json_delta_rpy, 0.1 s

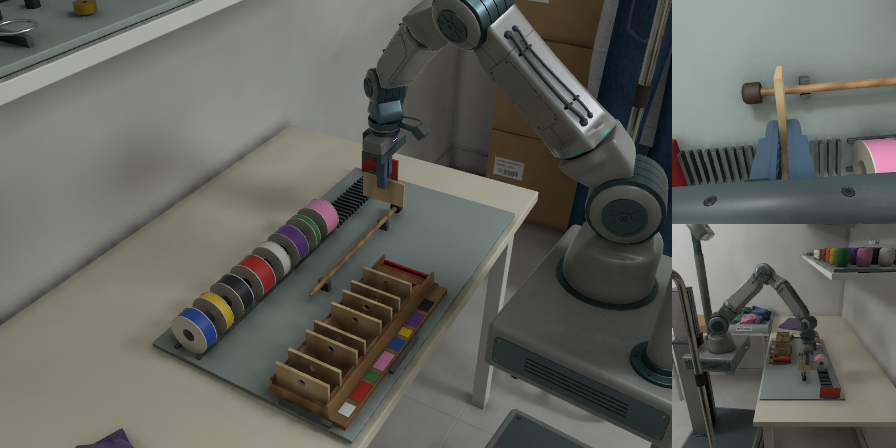R 568 -77 116, -1 0 -100, -10 99 0, 5. Base. Camera -145 1001 897, 51 -65 -57, -79 -61 -2

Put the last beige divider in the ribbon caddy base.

{"arm": {"position": {"x": -15.3, "y": 17.9, "z": 1.9}, "rotation": {"roll": -0.1, "pitch": -0.1, "yaw": 0.0}, "grip": 0.00}}
